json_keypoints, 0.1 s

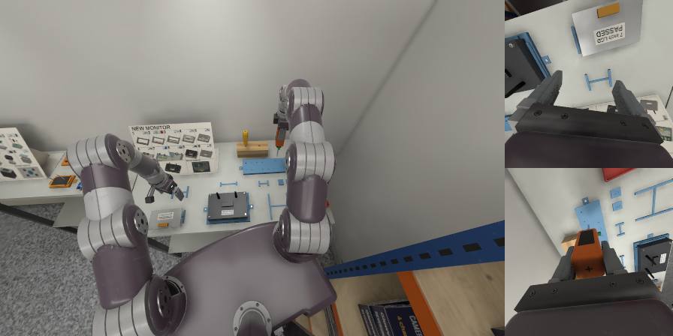R 522 -421 264, 0 2 -100, -88 47 1, 46. L 495 162 147, 1 0 -100, 70 71 0, 94. Base. Camera 3 -31 926, 50 -23 -84, -41 -91 0
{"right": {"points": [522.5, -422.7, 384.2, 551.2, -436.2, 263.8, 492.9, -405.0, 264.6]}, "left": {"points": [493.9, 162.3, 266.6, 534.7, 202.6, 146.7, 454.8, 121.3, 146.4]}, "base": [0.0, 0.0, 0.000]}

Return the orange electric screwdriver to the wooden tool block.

{"right": {"points": [522.5, -422.1, 385.4, 546.6, -433.3, 265.1, 497.2, -406.8, 265.8]}, "left": {"points": [494.0, 162.9, 266.5, 534.5, 203.0, 146.5, 454.6, 121.7, 146.5]}, "base": [27.7, -2.2, 0.033]}
